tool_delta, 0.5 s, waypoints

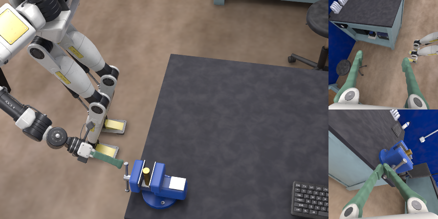R -257 1532 955, 88 43 -20, 24 -77 -59, 0. L -117 1201 2123, 26 73 -63, -94 33 0, 124. Camera 2518, -5 79 62, 100 6 0

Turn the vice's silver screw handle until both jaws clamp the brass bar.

R497494506500502496501 L500499499500500500500
